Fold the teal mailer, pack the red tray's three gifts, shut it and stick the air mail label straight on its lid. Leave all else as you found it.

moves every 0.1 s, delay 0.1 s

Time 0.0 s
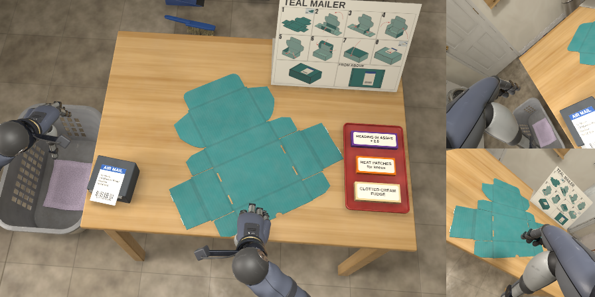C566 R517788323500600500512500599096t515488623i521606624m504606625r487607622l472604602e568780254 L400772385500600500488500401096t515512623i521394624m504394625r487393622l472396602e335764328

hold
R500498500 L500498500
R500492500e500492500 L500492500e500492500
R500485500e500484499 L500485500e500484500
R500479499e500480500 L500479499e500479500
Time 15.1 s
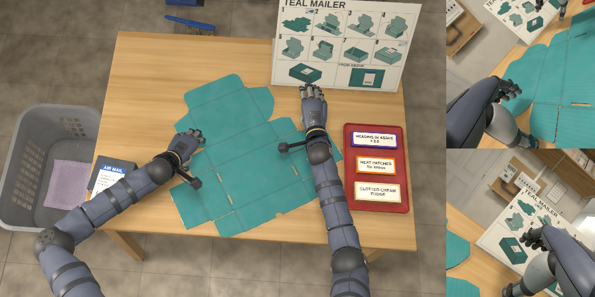C566 R567826436498575567497433575083t515498625i521596625m504596625r488597622l472596607e584805307 L482831395510598518454521414083t515502625i521404625m504404625r488403622l472404607e403780315

R500510499 L499510499
R499519497 L500519498499500500500
R499520497 L500521498e504506500
R500516498 L501516499
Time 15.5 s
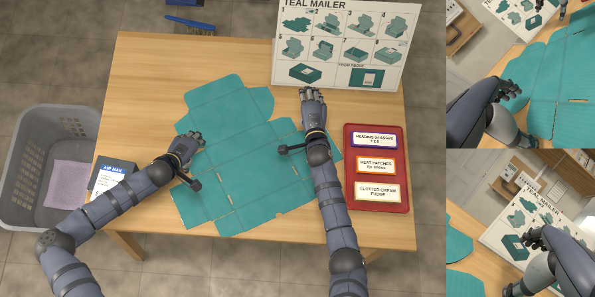C566 R567830435498575566497433575083t515498625i521596625m504596625r488597622l472596607e583807306 L481836395510598518454520414083t515502625i521404625m504404625r488403622l472404607e404782314

R499509496499501500500 L505509498
R498503492498500500500 L508503496
R499501489496500500500 L505501495499500501500
R502501487495500500500 L500501496498500501500
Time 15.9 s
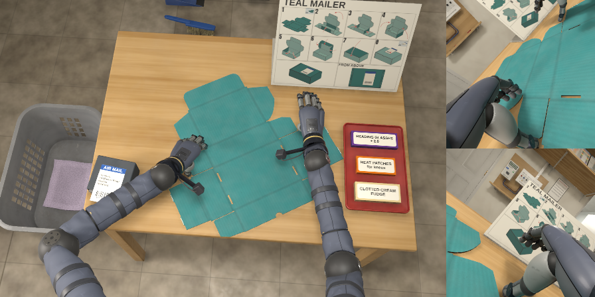C566 R566835433498576565497434576082t515499625i521596625m504596625r488597622l472596607e581809305 L483840394510598518454520414083t515503625i521404625m504404625r488403622l472404607e405784314

R503502483494500499500t500498499 L497501496
R504502479492500499500e524501489 L495501495499500501500
R504502475490500500500e527499488 L495501494498500501500t500501499
R504503472489500500500t500497499e525499487 L495501494
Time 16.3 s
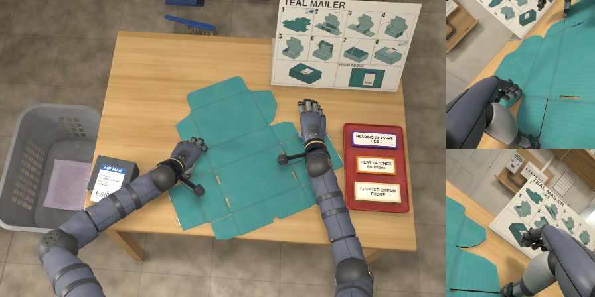C566 R567836425499581558497442581082t515499624i521596625m504596625r488597622l472596607e589810300 L482841392508598515453518413083t515502625i521404625m504404625r488403622l472404607e405783314

R503504469488500499500 L496500493
R503504467488500499500t500497500 L496500492
R503504466487499500500t500497500 L495500492
R503505466487499500500 L497500492
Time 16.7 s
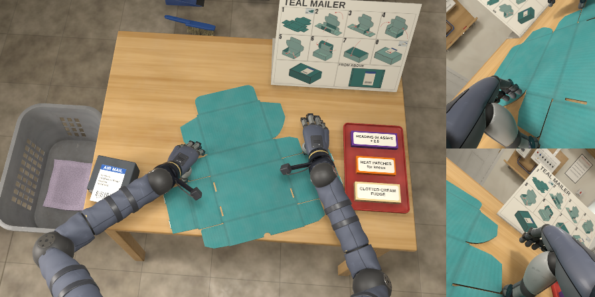C566 R568837411499590543497457590083t515498624i521596625m504596625r488597622l472596607e599810294 L480841389508599514453516413084t515503624i521404625m504404625r488403622l472404607e402783312

R503505466487500499500t500498500 L498500492t500500501
R502505465487500499500 L498500491
R501505466488500500500 L498500492
R501504468490500500500e514497488 L499500492
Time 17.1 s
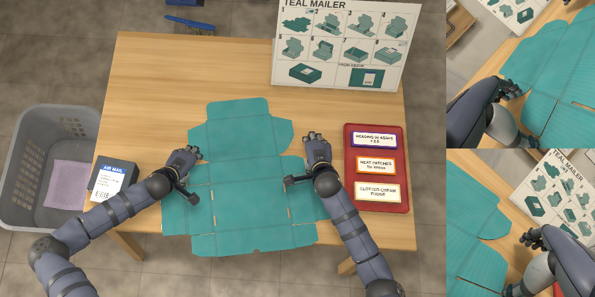C566 R569840395499597525497475597084t515497624i521596625m504596625r488597622l472596607e606809288 L479841385508599514453516413084t515503625i521404625m504404625r488403622l472404607e400783310

R501502470e514498485 L499500493
R501500473 L500500493
R500500477t501500500 L500500494
R500500482 L500500496t501500499
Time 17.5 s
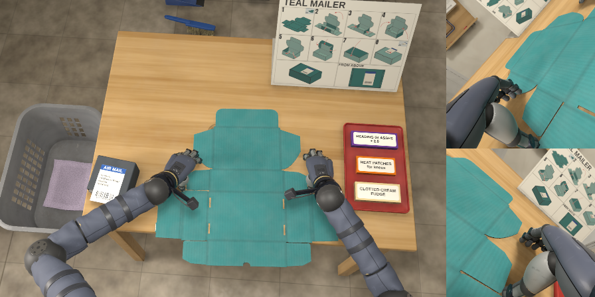C566 R569841381499599516497484599085t515496624i521596625m504596625r488597622l472596607e612809281 L478841382508599514453516413083t515502625i521404625m504404625r488403622l472404607e398783308

R500500490t500501500
hold
L500500500t500501500
hold
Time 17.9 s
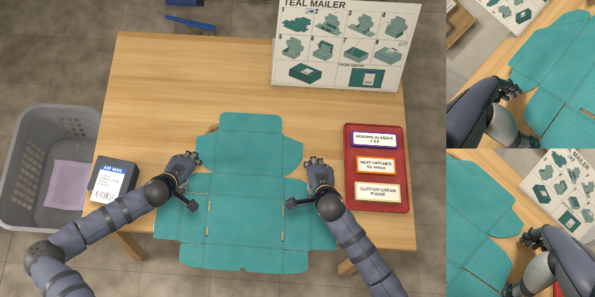C566 R569841376499599516497484599084t515497624i521596625m504596625r488597622l472596607e614809277 L478841381508599514453516413083t515502624i521404625m504404625r488403622l472404607e398783308

R499498501 L500499499t500496500i500504500m500504500r500504500l500502501
R498492503 L502492496t500492501i500503501m500502500
R497486507500499500500 L504486491500502500500t500477500i500510501m500505500
R492485519501497500500 L510487480501505499500t502462495i500519500m500510499
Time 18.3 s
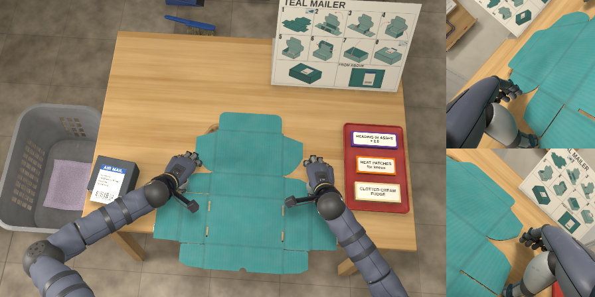C566 R569839377499599516497484599084t515497624i521596625m504596625r488597622l472596607e614809278 L479838380508599514453516413075t515497625i521407626m504406625r488406622l472406607e397783307

R486489531502495500500 L515492469501507499500t500505499i500499499m500501500r500501500
R481491541503493501500 L518496463502508498500t499517500i500494499m500499500l500501500e493501491
R479492546503492501500 L519499462503509498500i500489499m500495500
R478491548504492501500 L519499461503509498500m500498500
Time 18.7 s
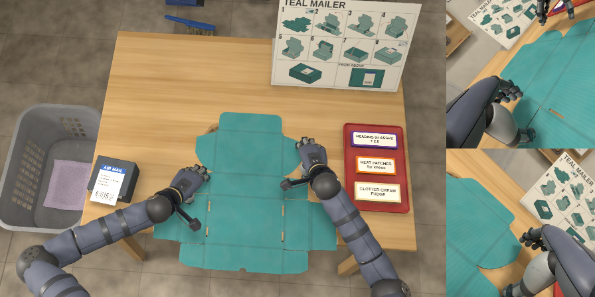C566 R563834392497598519488481597084t515497624i521596625m504596625r488597622l472596607e608807289 L486835366512598516444520419068t515493625i521410626m504409625r488407622l472407608e394782304

R477490551505492501500 L519499461502509497500t500503500
R476490552505491501500 L519499461502509497500l500499500
R476491552504491501500 L519500462502509498500
R478492550504492501500 L518500464502509498500
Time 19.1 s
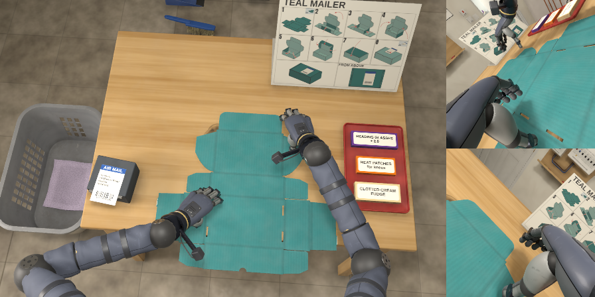C566 R553830415493597523476476594084t515497624i521596625m504596625r488597622l472596607e596800306 L494835349518597518435525429075t515498625i521408625m504408625r488407622l472406607e393786300

R479492547505493501500 L517499465502508498500e501507495
R486494532504495500500 L517499464502508498500e502508496
R494497513 L518499463502508498500e503511494
L514499473502506498500e503509495
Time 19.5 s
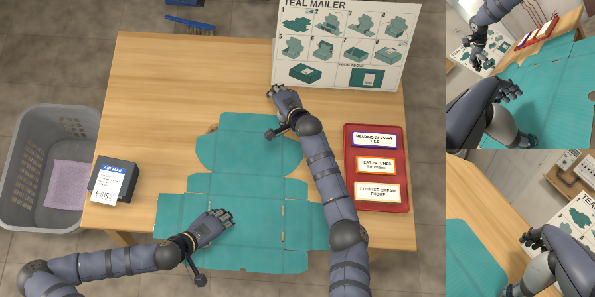C566 R545827432490596527467471590084t515497624i521596625m504596625r488597622l472596607e581788321 L502835333523596519427529438075t515498625i521408625m504408625r488407622l472406607e393790297

hold
L501500499500501500500
hold
hold
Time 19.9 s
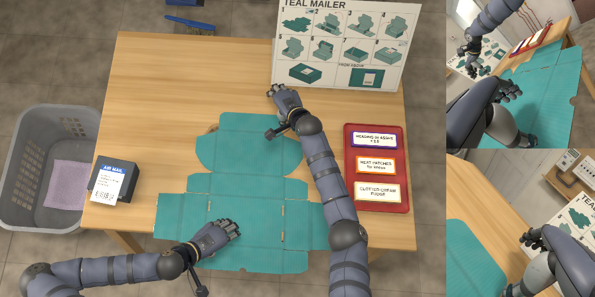C566 R545827432490596528468471590084t515497624i521596625m504596625r488597622l472596607e580788321 L504834328524595519425531442075t515498625i521408625m504408625r488407622l472406607e394792296

hold
Rt501501500i500501500
Rt522510501i501510497m500506500r500502500 L500500500
Rt549539493i502525491m500523498r499512498l498505498
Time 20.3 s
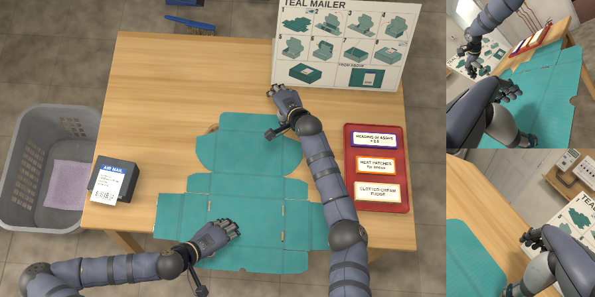C566 R545827432490596528468471590084t516498624i521597625m504596625r488597622l472596607e580788321 L504834328524595519425531442075t515498625i521408625m504408625r488407622l472406607e394792296

Rt557566475i504535482m500543488r497527492l494513493
Rt533582457i504532479m500541484r496535486l491520486
Rt498572456i503520484m500530483r496534479l490522481
Rt482545470l493517484
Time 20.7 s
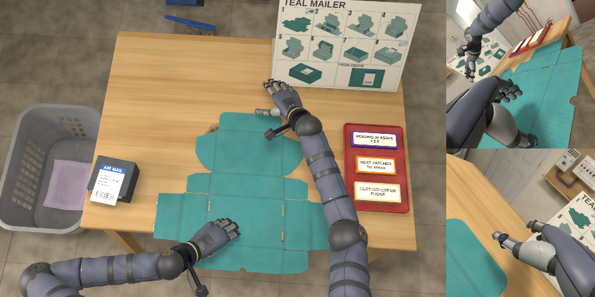C566 R545827432490596528468471590051t577571595i525634606m504640613r484628612l466611598e580788321 L504834328524595519425531442075t515498625i521408625m504408625r488407622l472406607e394792296

Rt488520485i501505495m500509492r499506495l497506493
Rt492507495i500492505m501499501r500497503l499502497
Rt499500501i498468512m501477512r501483511l500496503
Rt502496505i497449508m501450513r503462513l503478511
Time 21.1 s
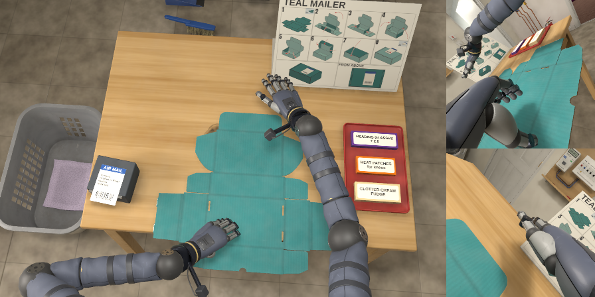C566 R545827432490596528468471590025t560602573i526635604m504649607r483639604l461621588e580788321 L504834328524595519425531442075t515498625i521408625m504408625r488407622l472406607e394792296

Rt504494505i498455499m500446504r503452506l506461509
Rt504495503i499472492m500459494r503456495l506458501
Rr501476493l504472495
Rm500492496l501487496
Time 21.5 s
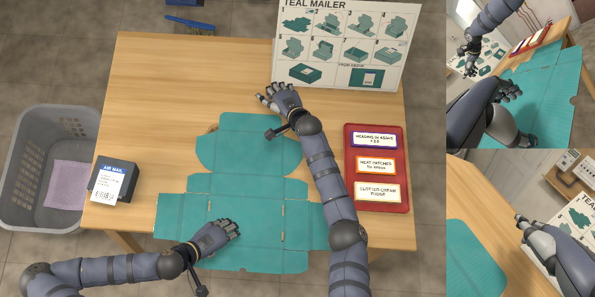C566 R545827432490596528468471590000t563597579i523583606m505589614r487585610l467578596e580788321 L504834328524595519425531442075t515498625i521408625m504408625r488407622l472406607e394792296

Rt501499501r500497497l501494497
Rr500498498 L500502499
Rl500498498 L499508498
R500504500 L499512498
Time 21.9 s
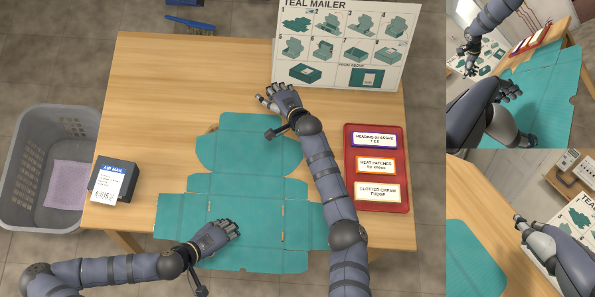C566 R545827432490596528468471590000t565595580i523581605m505584611r487579606l469569592e580788321 L504835328524595519425531442075t515498625i521408625m504408625r488407622l472406607e394792296

R499517502 L499511498
R498529503 L500509499
R499531502 L500508500
R500528501 L500506500
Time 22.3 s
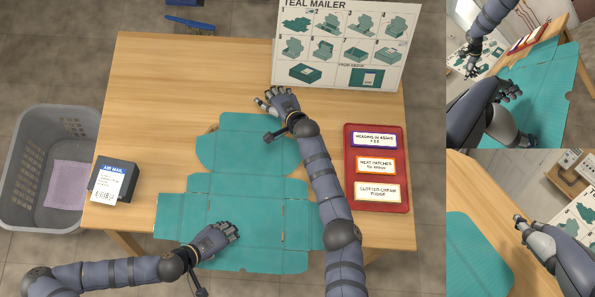C566 R545836433490596527468471590000t565595580i523581605m505584611r487579606l468569591e577789321 L504839328524595519425531442075t515498625i521408625m504408625r488407622l472406607e394794294

R501524500 L500503500
R500520498
R500514494
R500508490
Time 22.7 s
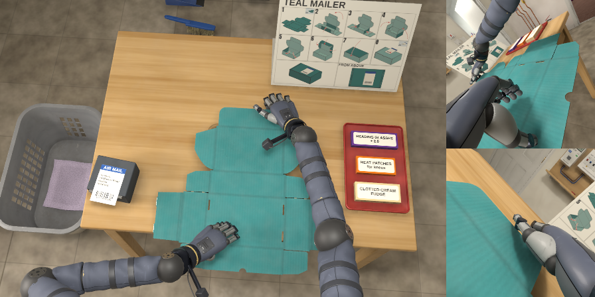C566 R545846432490596528468471590000t565595580i523581605m505584611r487579606l468569591e572789322 L504841327524595519425531442075t515498625i521408625m504408625r488407622l472406607e394794293

R500503489
R499500491 Lt501501499
R499500495 L500497500
Ri500499500 L500491501
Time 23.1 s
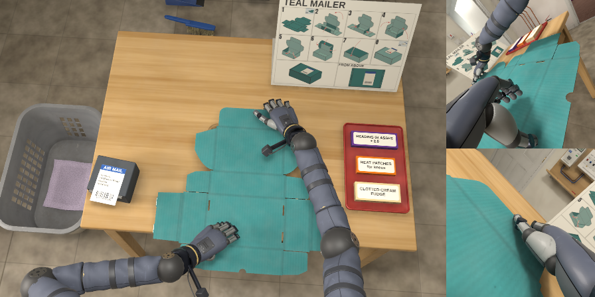C566 R545847428490596528468471590000t565595580i523581605m505584611r487579606l468569591e576795318 L504840327524595519425531442075t515499624i521408625m504408625r488407622l472406607e394794293

L500482502
L501478510501504501500
R501499500 L501482530503511505500t499500501
L502488548504517507500
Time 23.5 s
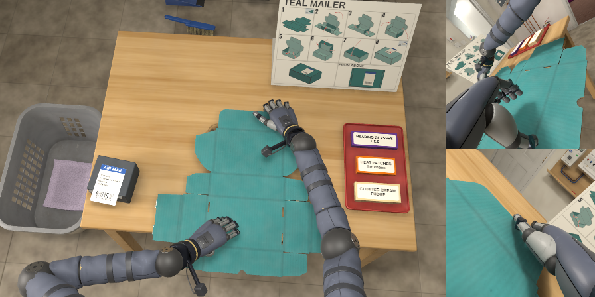C566 R544847428490596528468471590000t565595580i523580605m505584611r487579606l468569591e577795317 L504833331524595519422530446076t516499624i521408625m504408625r488407622l472406607e393791296

L502491556505520508500e511449545
L502491555505520508500t500499500e517445544
L501491548505517506500e519448536
L500493540504514505500e521458528
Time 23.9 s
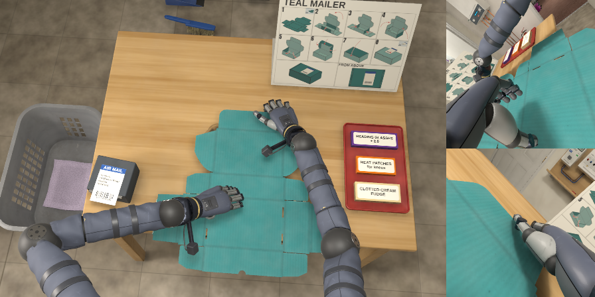C566 R545847428490596528468471590000t565595580i523580605m505584611r487579606l468569591e577795317 L505829355518596520407523473075t515499625i521408625m504408625r488407622l472406607e399771315

L500494538504513506500e520477520
L502496539504514506500e521499515
L505499539504516506500e523517512
L506502539505518507500e529522513
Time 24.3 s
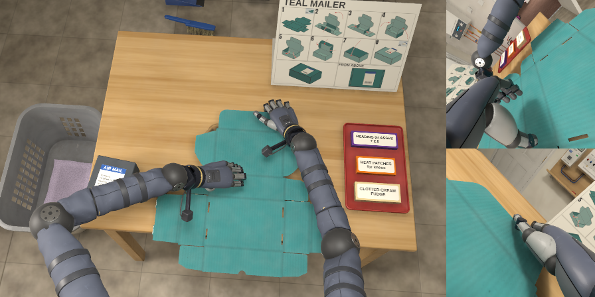C566 R545847428490596528468471590000t565595580i523580605m505584611r487579606l468569591e577795317 L506828372514596523401516494075t515498624i521408625m504408625r488407622l472406607e408760324

L507505543506520508500e539518517
L508506547506520508500e549513519
L507512538504514505500e544511514
L505518525
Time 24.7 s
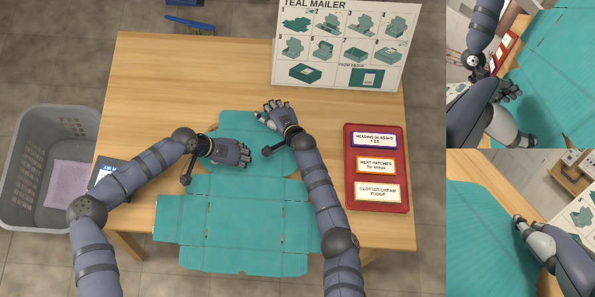C566 R545847428490596528468471590000t565595580i523580605m505584611r487579606l468569591e577795317 L509830391511596526403505523075t515498624i521408625m504408625r488407622l472406607e425768331

L502520514
L500518507
L499518503
L500517501
